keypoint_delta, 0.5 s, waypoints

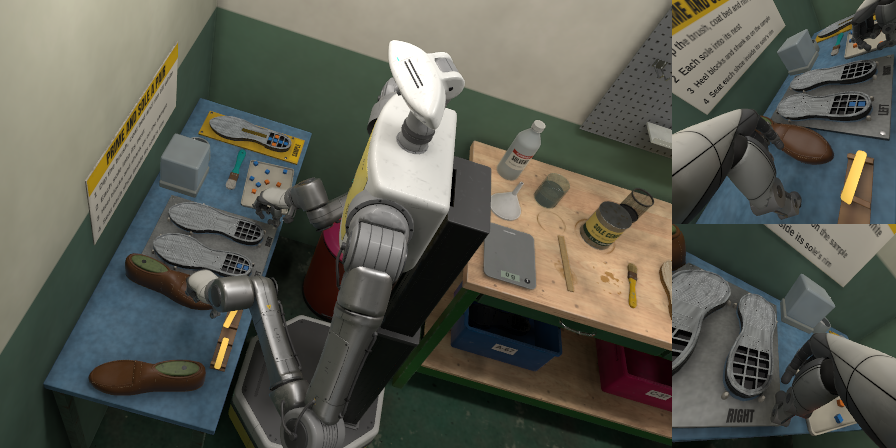R 122 1395 1112, 0 100 0, -82 0 58, 4, tips 17 36 122, 18 65 124, 7 47 80, -11 44 71. L -17 1336 775, 1 100 0, 63 -1 -77, 45, tips 12 -9 132, 16 -93 134, 7 -47 80, -11 -43 71. Base. Camera 1439, 18 76 62, 97 -24 0

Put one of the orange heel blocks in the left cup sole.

R535516589495500501507500501t500500500i500500500m500501500r500500500 L500500500502500497497500505t500500500i500500501m500500500r500500501 B500500500
